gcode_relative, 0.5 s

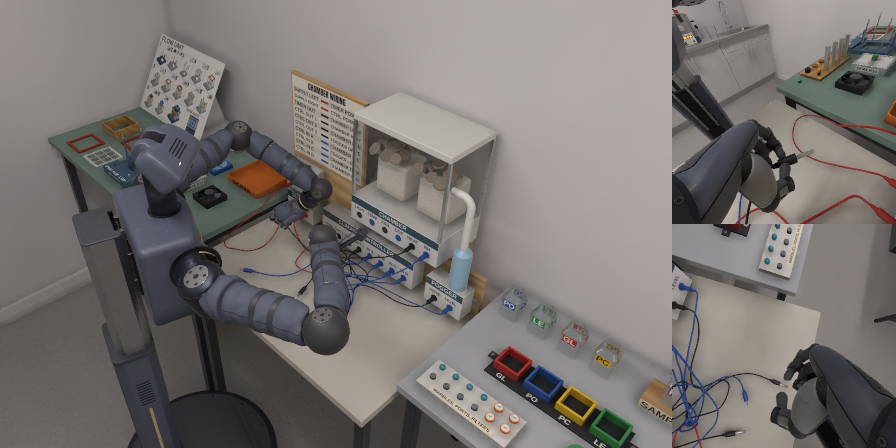R 415 -201 1030, 18 60 -78, 0 -79 -61, 9, tips 18 30 106, 18 64 108, 7 43 74, -10 40 66, -22 39 60. L 469 250 937, 9 43 -90, 98 -17 2, 0, tips 18 -37 107, 18 -60 109, 6 -45 63, -10 -43 56, -22 -42 51. Base. Camera -142 -1209 2133, 39 69 -61, 88 -48 1

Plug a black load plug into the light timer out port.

T1 G91 G1 X0.0 Y0.0 Z0.0 A0.0 B0.0 C0.0 S9.3
T2 G91 G1 X25.9 Y51.6 Z13.3 A-0.7 B0.6 C-32.9 S0.0
